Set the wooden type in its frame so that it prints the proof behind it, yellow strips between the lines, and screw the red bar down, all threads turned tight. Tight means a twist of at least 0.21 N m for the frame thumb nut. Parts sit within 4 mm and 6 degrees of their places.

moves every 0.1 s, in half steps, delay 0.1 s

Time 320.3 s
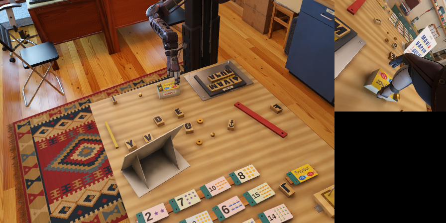C545 R492733543488599499518501402074t513496605i520582606m506582605r492534555l482533550e472687630

R403502465497526510500
R405506465499526510500
R411510466499524510500
R430518475499520508500
R457522485500514506500
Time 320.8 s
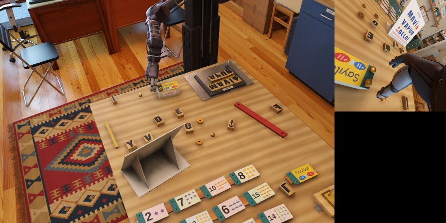C545 R465734533480598502495501400074t513496605i520582606m506582605r492534555l482533550e474684623

R481514491
R498506498
hold
hold
hold
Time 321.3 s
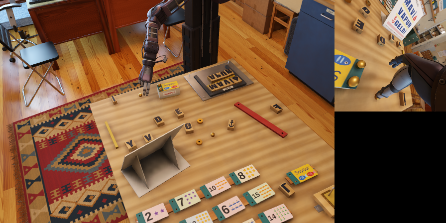C545 R459737531478598503488501401074t513496605i520582606m506582605r492534555l482533550e475684619

B498496503
B495490509
B490482516
B486475521
B483468526
